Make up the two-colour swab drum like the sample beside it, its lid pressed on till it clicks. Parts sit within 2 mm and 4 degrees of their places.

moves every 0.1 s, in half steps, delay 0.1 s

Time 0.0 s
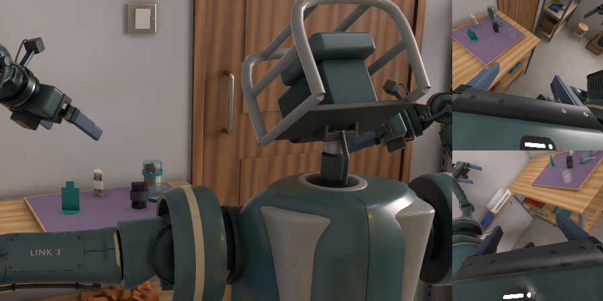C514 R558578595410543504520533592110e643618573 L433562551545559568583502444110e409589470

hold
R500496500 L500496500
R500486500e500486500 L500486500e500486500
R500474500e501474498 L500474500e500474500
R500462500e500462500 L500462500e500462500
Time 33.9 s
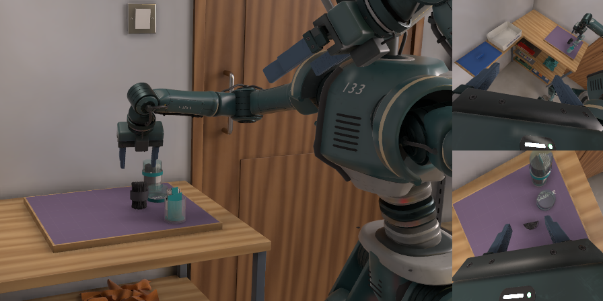C514 R444614685489587547597499525068e513575699 L522524478433559546558502582110e603552453

R505544494
R505556494500498500500
R504554497500498500496
R501544498500500500500
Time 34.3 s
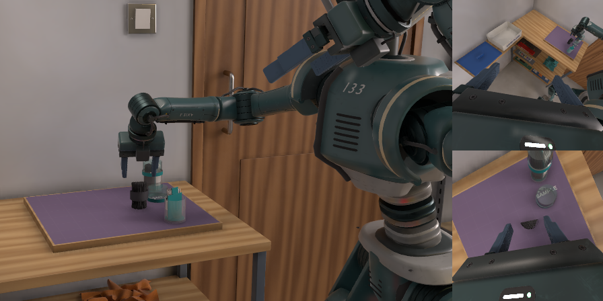C514 R444623684488587547597499525061e514577699 L522524478433559546558502582110e603552453

R500528500500500500496
R500514500
R500506500
hold
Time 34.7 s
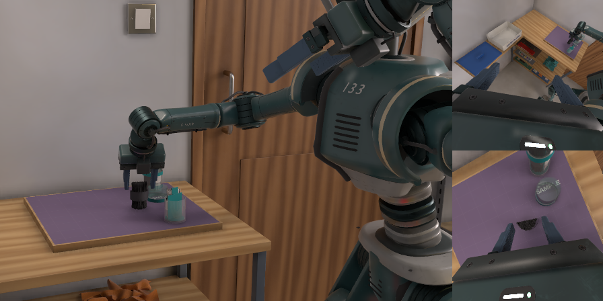C514 R445628684488587547597499525057e514579699 L522524478433559546558502582110e603552453

hold
hold
R500500500500500500496
hold
R500500500500500500496
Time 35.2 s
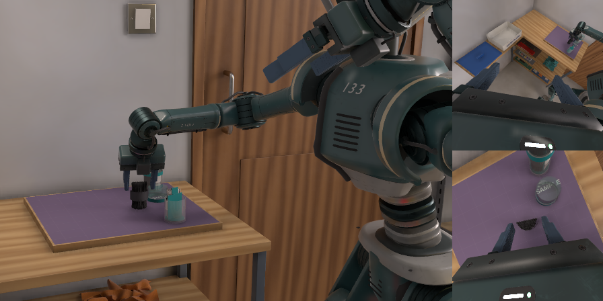C514 R445628684488587547597499525052e514579699 L522524478433559546558502582110e603552453

hold
R500500500500500500496
hold
R500500500500500500496
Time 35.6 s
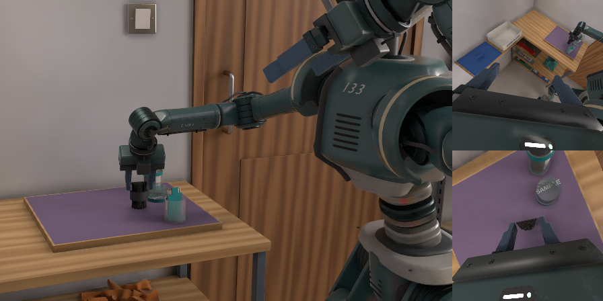C514 R445628684488587547597499525047e514579699 L522524478433559546558502582110e603552453

hold
R500500500500500500496
hold
R500486500
R500462500
R500432500
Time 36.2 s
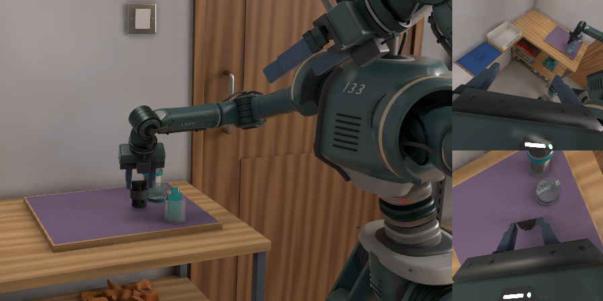C514 R444625684488587547597499525045e514578699 L522524478433559546558502582110e603552453

R503410499
R514406489500494500500
R534416470500484500500e507462517
R556442454502472501500e523460526
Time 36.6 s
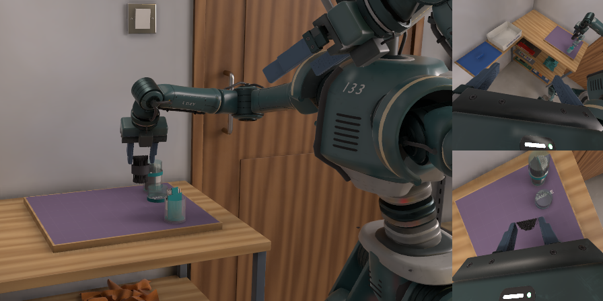C514 R448606681485587546595500531045e514571701 L522524478433559546558502582110e603552453

R572474442500464500500e534466530
R580496434501460498500e533474525
R582502431499458497500
R577512433499462497500
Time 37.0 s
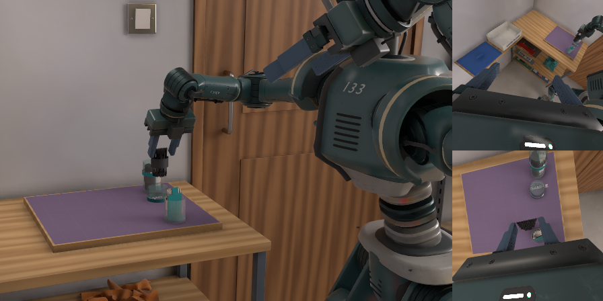C514 R464602668472587541583500556045e521565707 L522524478433559546558502582110e603552453

R565526443499468497500
R546536460499476497500
R522536482
R507528495500498500500
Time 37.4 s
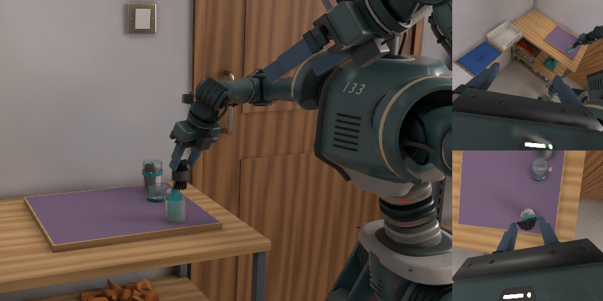C514 R474608659467587535572499570045e523565708 L522524478433559546558502582110e603552453

R501516498
R498506499
hold
R500502500
hold
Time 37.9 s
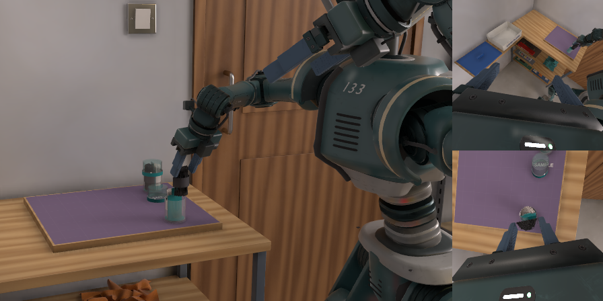C514 R474610659467587536572499570045e523566708 L522524478433559546558502582110e603552453

hold
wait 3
R499500502
R496502505
R492504507
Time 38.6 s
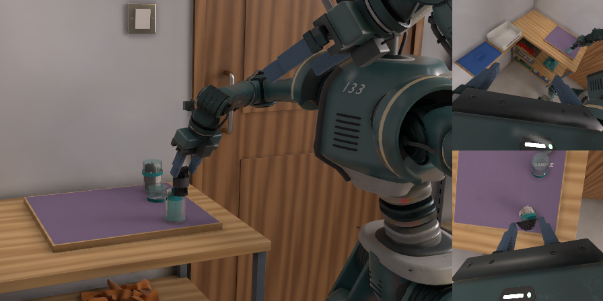C514 R474611659467587536572499570045e523565708 L522524478433559546558502582110e603552453

R491504509
R491502509498500499500
R492502507
R493504505
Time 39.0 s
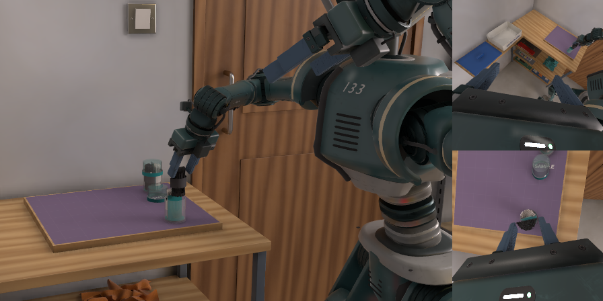C514 R472611661467588535572499570045e524564709 L522524478433559546558502582110e603552453

R495506506
R496510505
R499512502
R500512500
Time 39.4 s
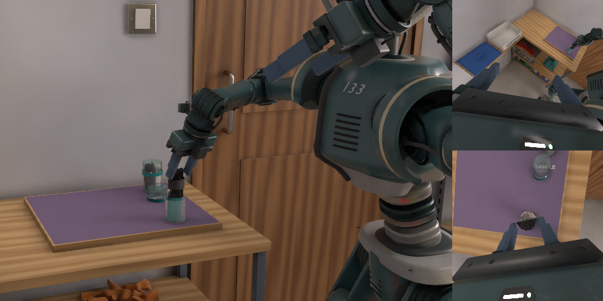C514 R471613662467588535572499570045e525564709 L522524478433559546558502582110e603552453

R500510500
R500510500
R501512498
R501512498
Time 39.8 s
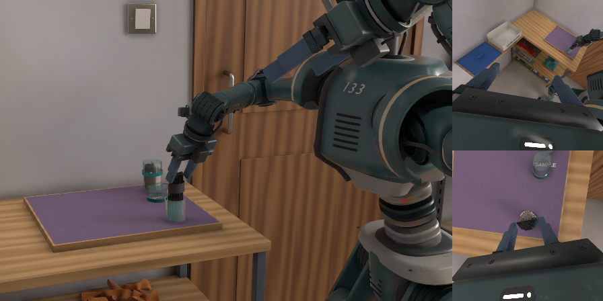C514 R471616662467588535572499570045e525565709 L522524478433559546558502582110e603552453

R500512500
R500512500
R500512500
R500512500
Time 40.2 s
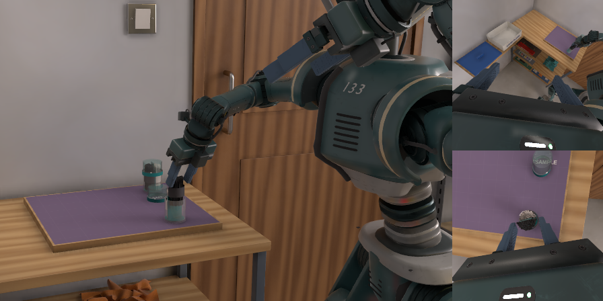C514 R471618662467588535572499570045e525566709 L522524478433559546558502582110e603552453

R500510500
R500510500
R500512500
R500512500
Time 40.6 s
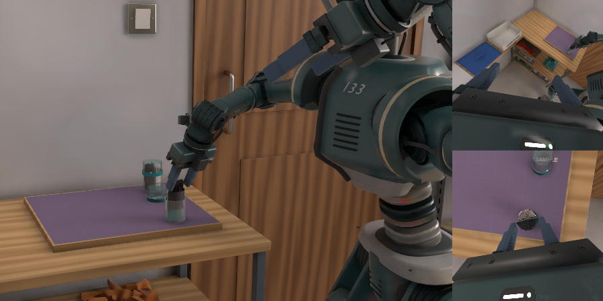C514 R471620662467588535572499570045e525566709 L522524478433559546558502582110e603552453

R500512500
R500512500
R500512500
R500510500
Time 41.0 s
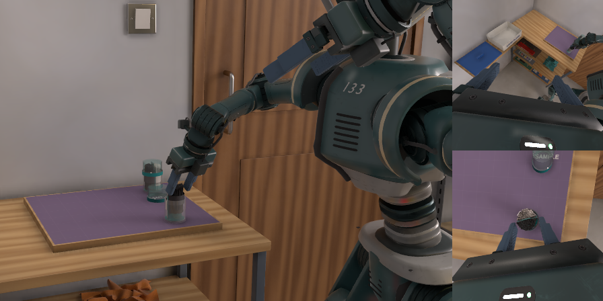C514 R471623662467588535572499570045e525567708 L522524478433559546558502582110e603552453

R500508500
hold
R500502500
hold
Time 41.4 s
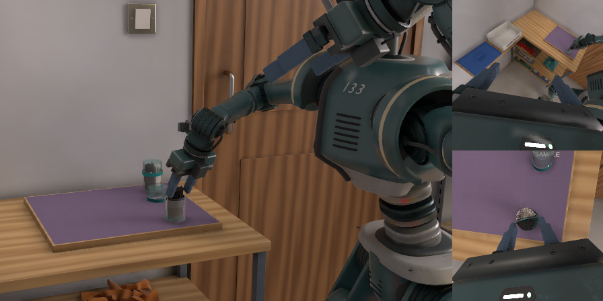C514 R471625662467588535572499570045e525567708 L522524478433559546558502582110e603552453

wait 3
R500504500
R500508500
R500510500
R500508500
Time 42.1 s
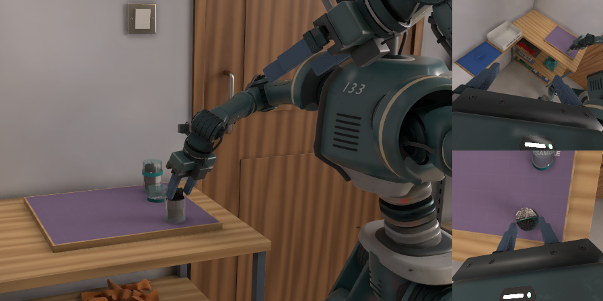C514 R471626662467588535572499570045e525568708 L522524478433559546558502582110e603552453

R500506500
R500502500500500500510
R500500500500500500508
hold
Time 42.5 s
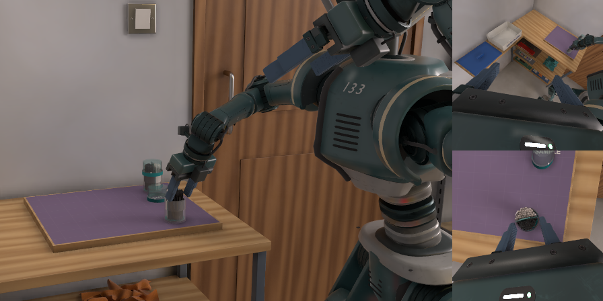C514 R471627662467588535572499570053e525568708 L522524478433559546558502582110e603552453

hold
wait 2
R500474500
R498448504500500500527
R489438528
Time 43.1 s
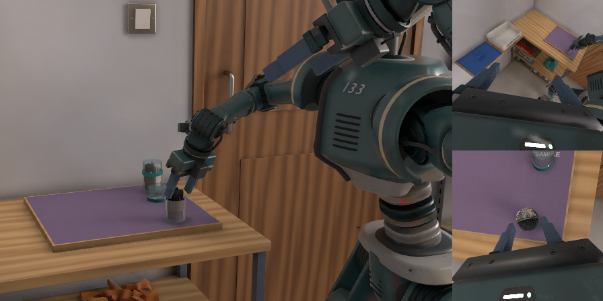C514 R471621662467588535572499570054e525566709 L522524478433559546558502582110e603552453

R477444558
R466468584
R459494595
R457508604
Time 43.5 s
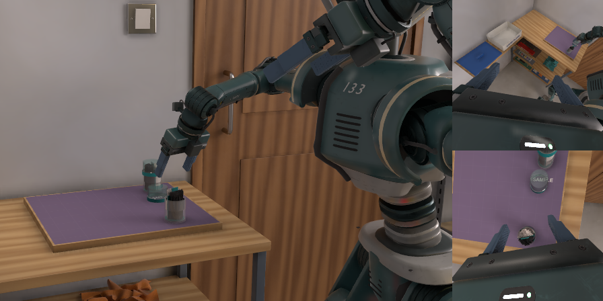C514 R464614678467588535572499570080e533554713 L522524478433559546558502582110e603552453

R458510602
R459508598501500503500
R462508588
R472506567
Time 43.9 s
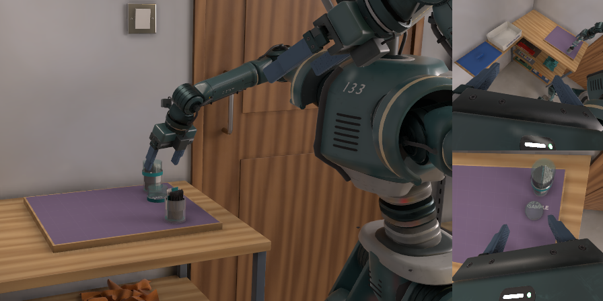C514 R455616699467587535572500570080e537548714 L522524478433559546558502582110e603552453

R482504542
R491500522
R496500509
R498500504
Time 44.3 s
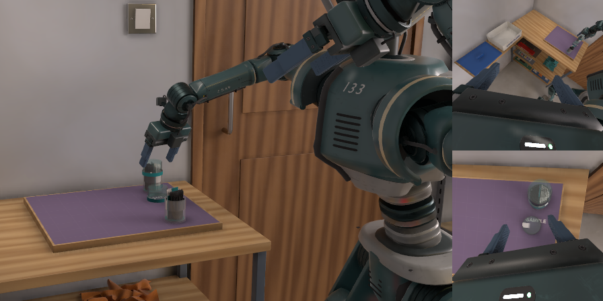C514 R453617705467587535572499570080e537547714 L522524478433559546558502582110e603552453

hold
hold
R502520501500500500496
R502544501
R502566501500500500496
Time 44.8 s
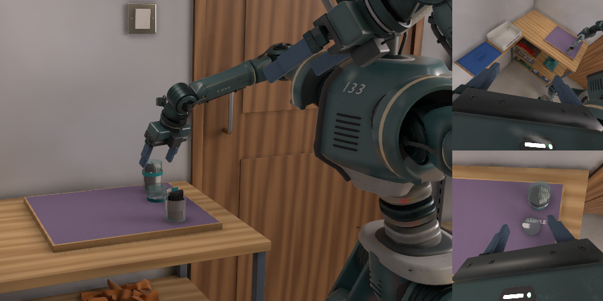C514 R453620705467587535572499570076e537548714 L522524478433559546558502582110e603552453

R503574499
R503568499500500500496
R503556499
R500538500
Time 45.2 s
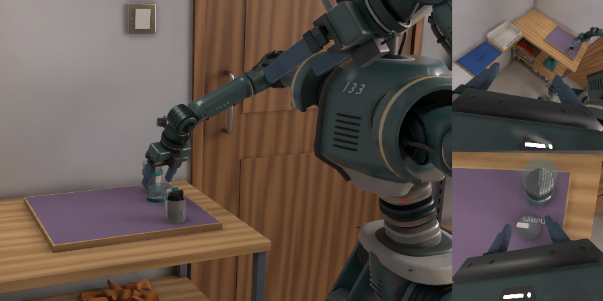C514 R453634705467587535572499570068e534554713 L522524478433559546558502582110e603552453

R500522500
R500510500
hold
R500502500
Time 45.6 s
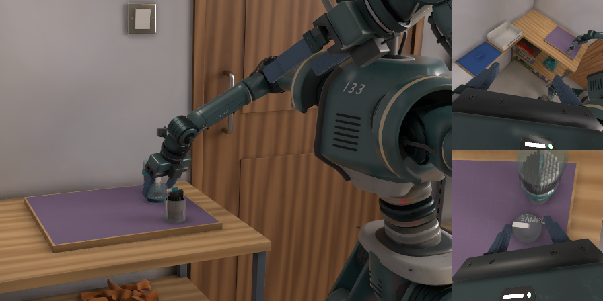C514 R453638705466587535572499570068e533556713 L522524478433559546558502582110e603552453

hold
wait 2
R500500500500500500497
hold
R500500500500500500497
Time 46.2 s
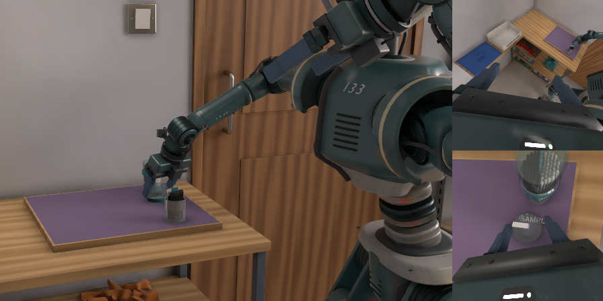C514 R453639705466587535572499570065e533556713 L522524478433559546558502582110e603552453

hold
R500500500500500500497
hold
R500500500500500500497
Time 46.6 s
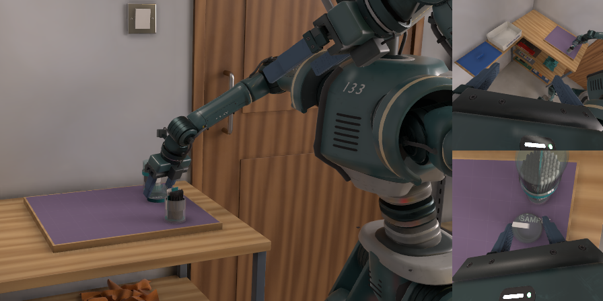C514 R453639705466587535572499570059e533556713 L522524478433559546558502582110e603552453

hold
R500500500500500500497
hold
R500500500500500500497
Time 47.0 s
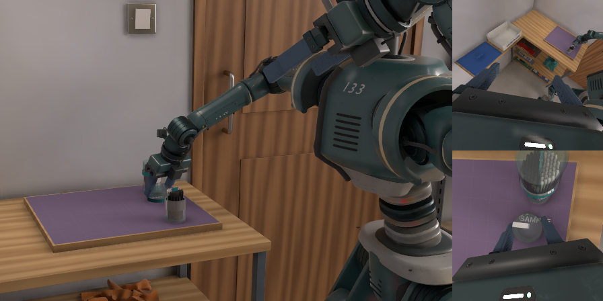C514 R453639705466587535572499570054e533556713 L522524478433559546558502582110e603552453

hold
R500486500
R500464500
R500436500
R501412498
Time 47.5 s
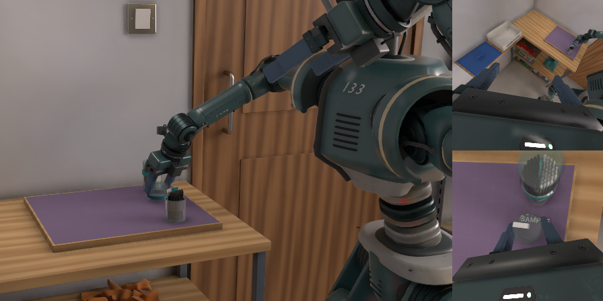C514 R453634705467587535572499570053e535552713 L522524478433559546558502582110e603552453

R506408492500494500500
R515424478498484499500
R521448466499472497500e536460504
R521470461500460500500e535464501
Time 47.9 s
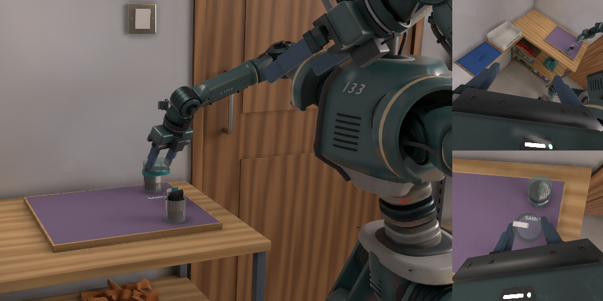C514 R456616702464588532566500575053e541543714 L522524478433559546558502582110e603552453

R525488457500452500500
R530496452500450500500
R531500449500450500500
R532502447500450500500
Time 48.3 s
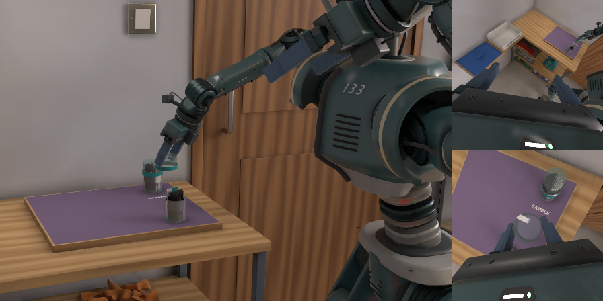C514 R461613692455588518536499593053e548534714 L522524478433559546558502582110e603552453

R535502446500450500500
R535502446498450499500
R535502446498450499500
R534502448500450500500
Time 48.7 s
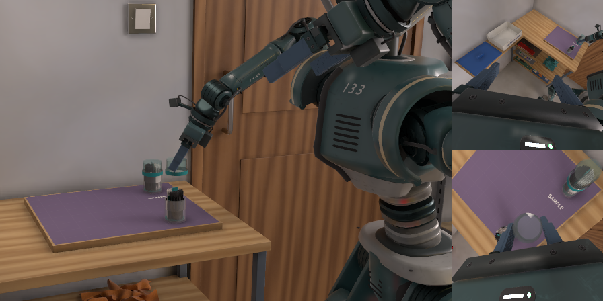C514 R468614682452588503504499600053e552529713 L522524478433559546558502582110e603552453

R535502450500452500500
R533502454500456500500
R525502461500464500500
R517500475500476500500
